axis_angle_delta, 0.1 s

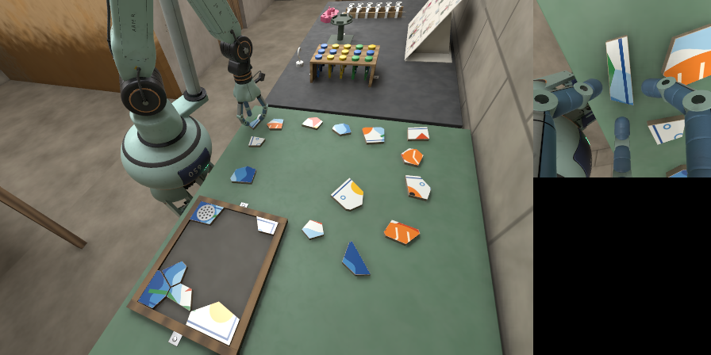R 139 245 39, 1 0 -100, 86 -51 1, 47, tips 0 -32 147, 27 15 147, -28 16 147. Base. Camera 696 -305 596, -46 46 -76, 80 58 -14

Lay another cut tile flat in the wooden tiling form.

position: -0.3 0.2 -0.2; rotation: 0.71 0.70 -0.07 0.6; gripper: 4.7; thumb: 0.0 -0.1 0.0; index: 0.1 0.0 0.0; middle: -0.1 0.0 0.0
base: 0.0 0.0 0.0
